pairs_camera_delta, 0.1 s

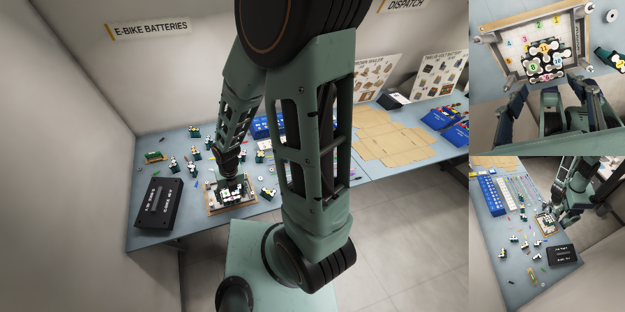R -10 172 669, 5 69 73, 96 -24 16, 87. Base. Camera 753, 0 -56 -83

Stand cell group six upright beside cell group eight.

position x=-17 y=-24 z=-15 rotation rx=+0.5 ry=-3.8 rz=-4.7 grip=-12 | base forward=+0 left=+0 turn_left=+0.0
